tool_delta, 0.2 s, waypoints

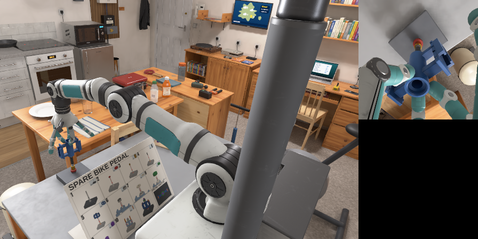R -458 644 930, 0 100 1, -75 -1 67, 24, tips 0 -21 146, 89 -29 145, 12 15 147, -12 16 147, -100 -32 140. Base. Camera 1721, 3 47 88, 100 -7 0

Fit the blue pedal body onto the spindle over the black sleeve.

R500500514500500498486t499512494i500500500m493494496r508488493l500500500 B500500500
